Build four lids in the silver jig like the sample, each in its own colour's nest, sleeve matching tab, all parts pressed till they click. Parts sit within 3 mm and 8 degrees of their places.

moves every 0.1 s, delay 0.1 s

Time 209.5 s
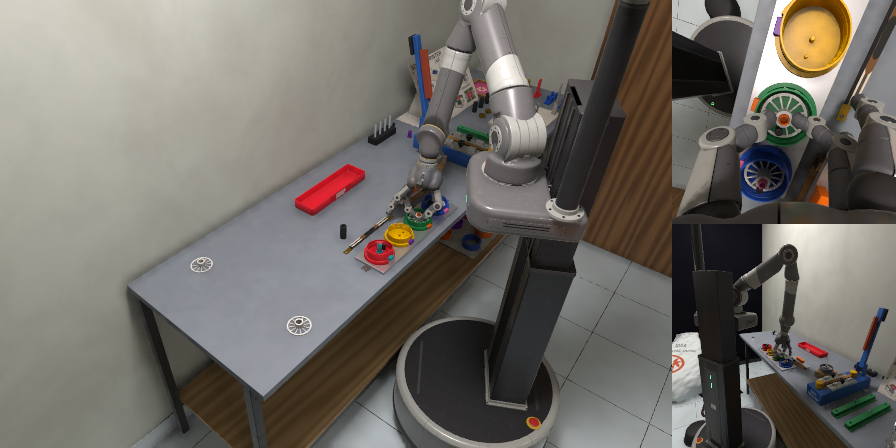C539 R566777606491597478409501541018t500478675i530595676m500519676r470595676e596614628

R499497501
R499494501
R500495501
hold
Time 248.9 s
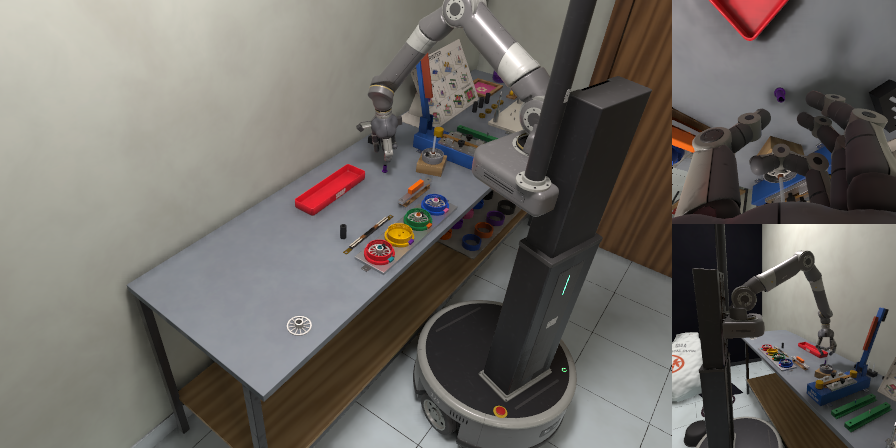C539 R543766688510598515487487598036t500470676i530537679m500528678r470475626e589621647

hold
hold
hold
R500491500499499501500i500570491r500544549
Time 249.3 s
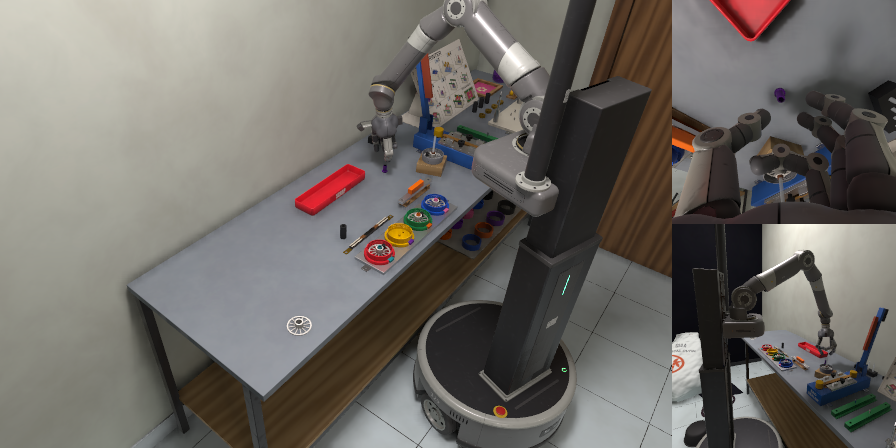C539 R543766688511598515487487598036t500470676i530537679m500528678r470475626e589621647

R501486501498498503500i500578487r500622549
R502501502497498506500i500569482r500646521
R502522503497497507500i500528485
R500528502497497506500i500513490r500553474e509516519
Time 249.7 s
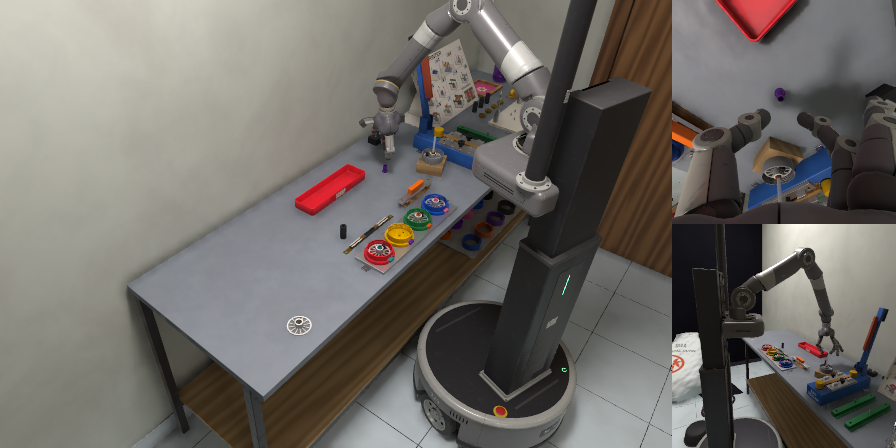C539 R543766689504599512485489598036t500469676i530612667m500528678r470595676e593619649

R500521500498498505500i500511491
R501510500
hold
hold
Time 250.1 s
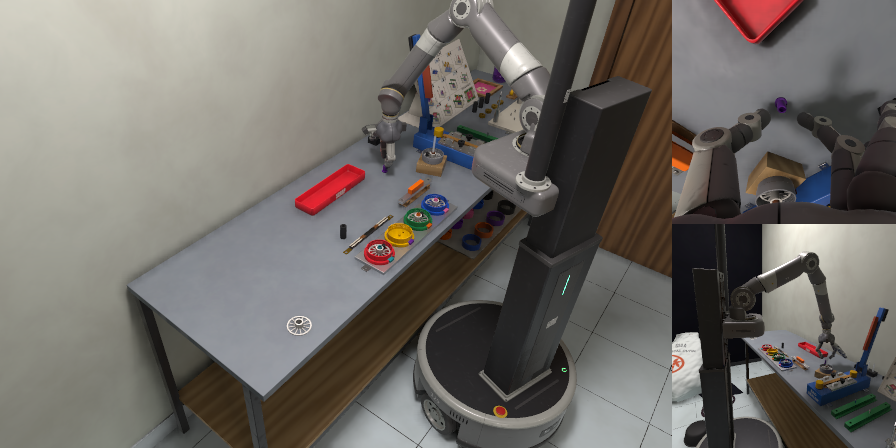C539 R543773689498600509483490598036t500469676i530624657m500528678r470625657e595625655

hold
hold
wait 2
R500508500t500505500m500496500
R501516500
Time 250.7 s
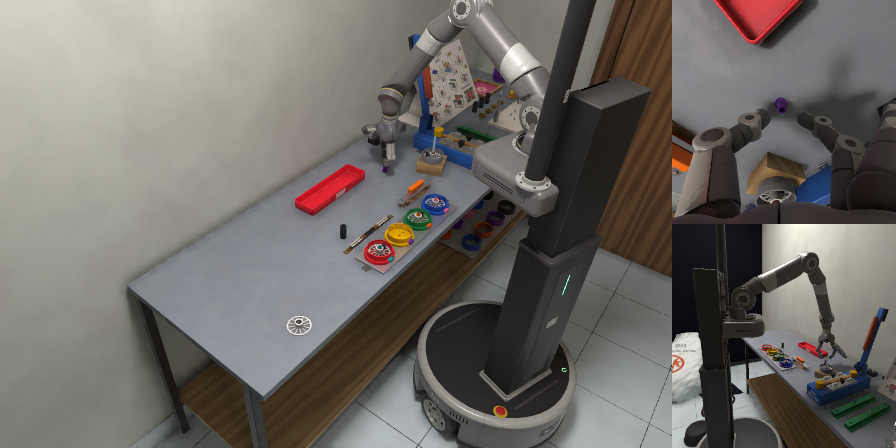C539 R543773689498600509483490598036t500469676i530624657m500528678r470625657e595624655

R500517500t500505500m500496500
R500513501t500505500m500496500
R501508500t500505500m500496500
Rt500505500m500496500
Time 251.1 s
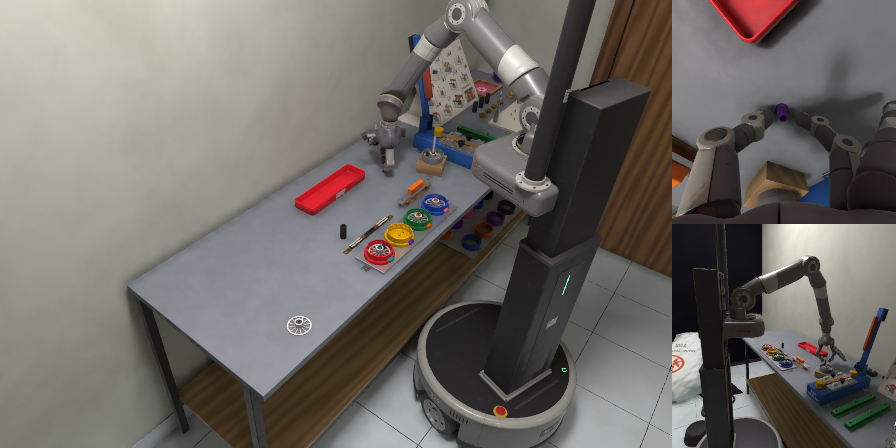C539 R543780689498600509483491598026t500475676i530625657m500524678r470625657e593629656

Rt500505500m500496500
Rt500505500m500496500
R500500500t500505500m500496500
Rt500505500m500496500
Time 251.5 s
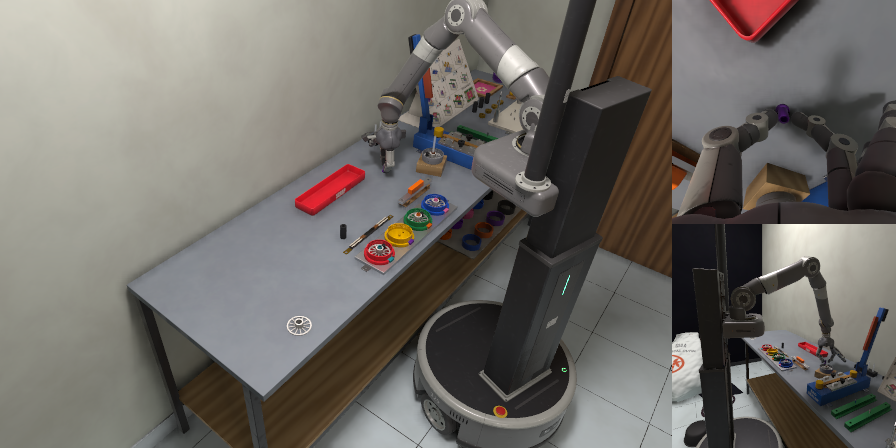C539 R543781689498600509483490598015t500481676i530625657m500519678r470625657e592630656

Rt500505500m500496500
Rt500502499i500499501m500497499r500499501
R500498500t500504497i500495505m500491496r500495505
R500490500t500508496i500493506m500485494r500493506
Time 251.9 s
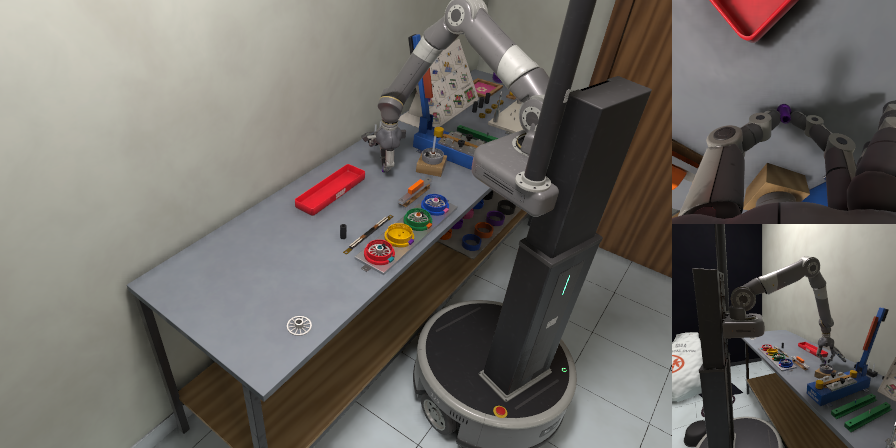C539 R543781689498600509483490598012t500483676i530624657m500518678r470624657e592630656

R500480498i500493506r500493506
R501471486500499500500t500509497i500492506r500492506
R501469471500498500500i500492506r500492506
R501477455500497500500i500492506r500492506
